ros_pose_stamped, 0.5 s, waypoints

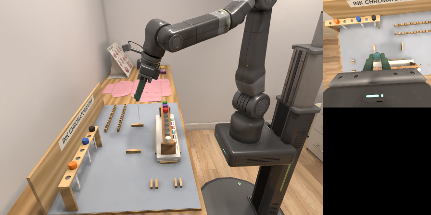R 550 124 261, 38 0 -93, 0 -100 0, 21. Base. Camera 479 782 539, -2 -89 -46, -100 3 -3
pose: {position: {x: 0.5496, y: 0.1244, z: 0.2611}, orientation: {x: -0.981, y: 0.000, z: -0.193, w: 0.000}}
gripper: {position: 0.0215}
base: {forward: 0.0000, left: 0.0000, turn_left: 0.000}

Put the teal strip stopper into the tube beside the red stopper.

pose: {position: {x: 0.4468, y: 0.0546, z: 0.2500}, orientation: {x: -0.982, y: 0.001, z: -0.191, w: -0.001}}
gripper: {position: 0.0005}
base: {forward: 0.0000, left: -0.0002, turn_left: 0.000}
